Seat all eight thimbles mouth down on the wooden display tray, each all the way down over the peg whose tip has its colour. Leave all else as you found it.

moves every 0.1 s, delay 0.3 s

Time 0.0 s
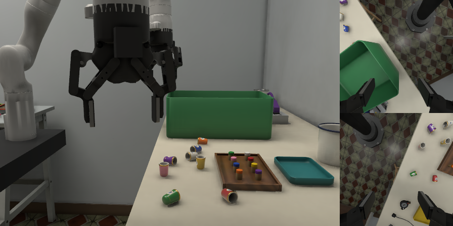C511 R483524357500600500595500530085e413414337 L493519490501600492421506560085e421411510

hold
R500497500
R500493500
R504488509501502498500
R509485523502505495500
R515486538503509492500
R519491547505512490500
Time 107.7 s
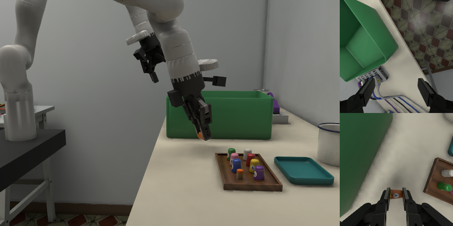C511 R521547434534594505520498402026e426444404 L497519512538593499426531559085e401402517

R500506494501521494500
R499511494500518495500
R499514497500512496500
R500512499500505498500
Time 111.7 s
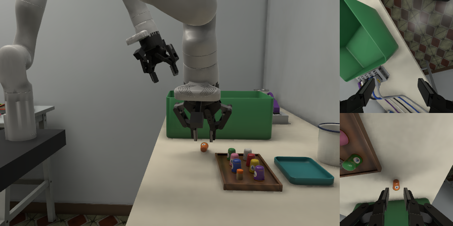C511 R520547427510590542403500524032e438449389 L497519512538593499426531559085e401402517

R500508501
R500507499500500500482
R500504499
R500502500
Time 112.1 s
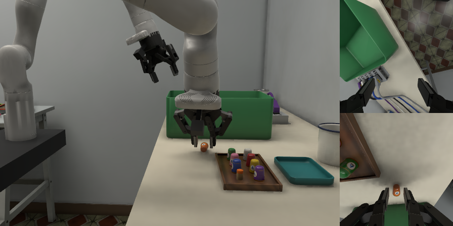C511 R520552427510590543403500523032e440451388 L497519512538593499426531559085e401402517

R500501500
hold
R500500500500500500494
hold
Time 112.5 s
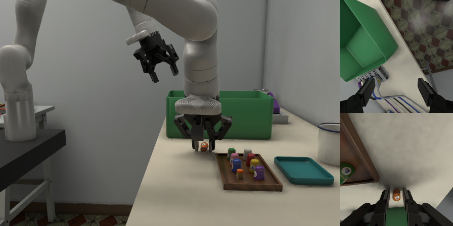C511 R520554427510590543403500523017e440451388 L497519512538593499426531559085e401402517

hold
hold
R500496500
R500489500
R501474500
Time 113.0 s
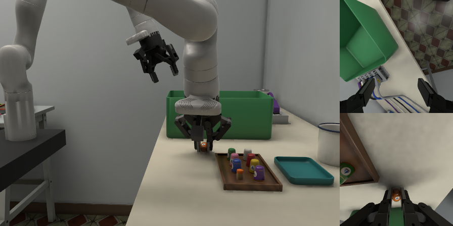C511 R520554427510590543403500523017e440451388 L497519512538593499426531559085e401402517

R500465499499499498500
R501471494497494493500
R502484489495490487500
R503496485494488484500
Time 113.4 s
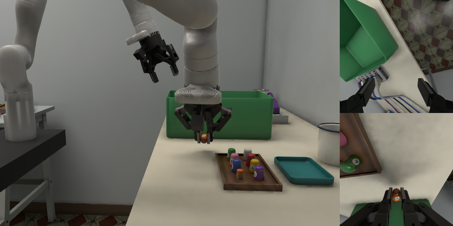C511 R520544427511590543403501522017e437446387 L497519512538593499426531559085e401402517

R503497485494487483500
R502499485492487483500
R502500484491488483500e484479493
R503500485490488483500e486481490
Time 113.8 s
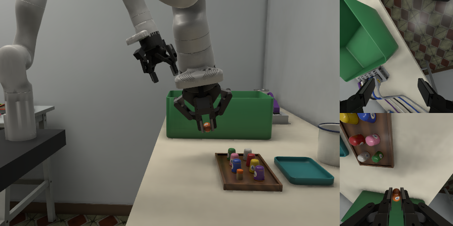C511 R522539421524589539403525503017e431437386 L497519512538593499426531559085e401402517

R504500484489488483500
R503500484489488484500
R503500484488489484500
R503500484488489485500
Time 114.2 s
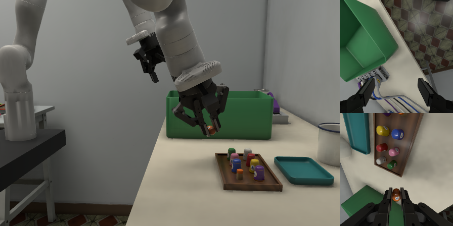C511 R523540414540586532414547480017e425429383 L497519512538593499426531559085e401402517

R503500485487489485500
R503500484486490485500
R503501485486490486500
R503501485485490487500
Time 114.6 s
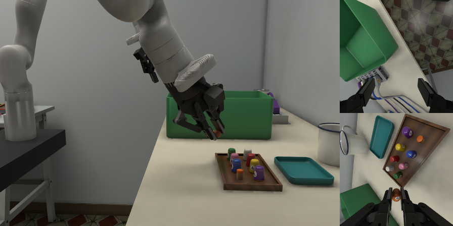C511 R525540406557579524436560452017e422424377 L497519512538593499426531559085e401402517

R504500484484490486500
R504500484482490485500
R504501481479490485500
R504502480477490485500
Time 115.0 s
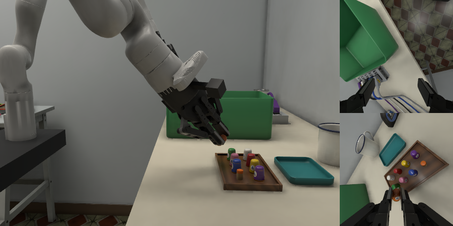C511 R526540399570570515458557429017e423423370 L497519512538593499426531559085e401402517

R505502480475490485500
R505505480474491486500
R505506480474493486500
R504507483477495488500
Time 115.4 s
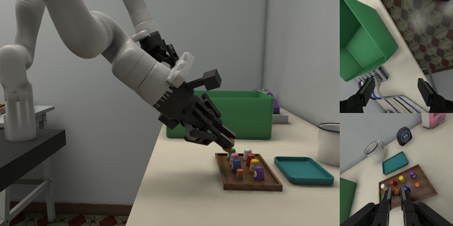C511 R528540391581558506480537409017e426426372 L497519512538593499426531559085e401402517

R503507487481497491500
R503505491488499495500
R502504494494500497500
R501501497497500499500
